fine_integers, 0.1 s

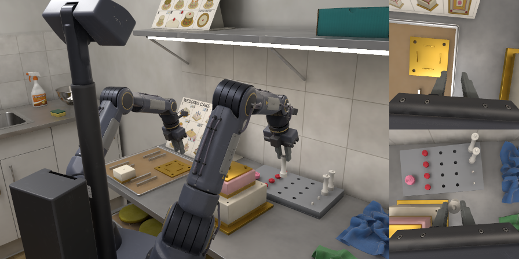R 595 -295 229, 33 -9 -94, -26 -97 0, 24. L 666 196 141, 24 -8 -97, -33 -94 0, 30. Base. Camera -573 -590 749, 82 47 -33, 48 -87 -3
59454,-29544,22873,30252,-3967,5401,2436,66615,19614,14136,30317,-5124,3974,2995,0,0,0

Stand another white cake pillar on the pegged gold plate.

56502,-25896,24498,30273,-3969,5315,0,66620,19620,14137,30314,-5123,3986,2995,4,16,1
